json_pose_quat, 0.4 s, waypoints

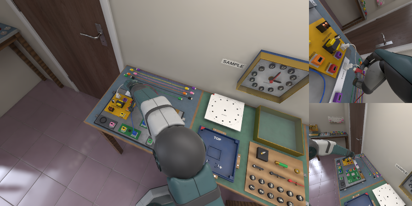R -43 746 74, 29 33 -90, -57 81 11, 3, tips 19 33 107, 18 57 109, 6 46 62. Base. Head 77 58. Camera -45 240 742, 11 51 -85, 98 -22 0
{"arm": {"position": [-0.043, 0.746, 0.074], "rotation": [0.192, -0.281, 0.933, 0.119], "gripper": 0.003, "thumb": [0.019, 0.033, 0.107], "index": [0.018, 0.057, 0.109], "middle": [0.006, 0.046, 0.062]}, "base": [0.000, 0.000, 0.000], "head": [1.350, 1.019]}

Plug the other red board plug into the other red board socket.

{"arm": {"position": [-0.064, 0.726, 0.082], "rotation": [0.311, -0.419, 0.842, 0.138], "gripper": 0.000, "thumb": [0.019, 0.047, 0.099], "index": [0.022, 0.043, 0.100]}, "base": [0.000, 0.000, -0.001], "head": [1.348, 1.019]}
